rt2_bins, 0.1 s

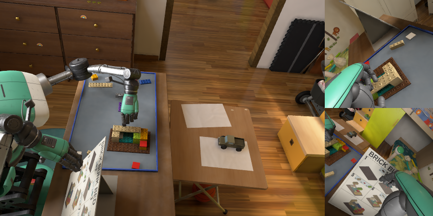R 423 -207 1032, 0 0 -100, 100 0 0, 96, tips 15 -12 123, 21 106 124, 4 106 125, -13 107 122, -28 104 102. L 612 136 858, 0 0 -100, 3 100 0, 22, tips 16 -21 107, 17 -72 108, 6 -44 74, -9 -40 66, -21 -39 59. Base. Camera 648 -717 1821, 10 70 -71, 99 -3 11

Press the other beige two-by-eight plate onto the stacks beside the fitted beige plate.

0 128 128 128 128 128 128 0 128 128 128 128 128 128 128 128 128 128 128 128 128 128 128 121 144 128 128 128 129 195 128 128 128 128 128 128 128 128 128 128 128 128 128 128 128 128 128 128
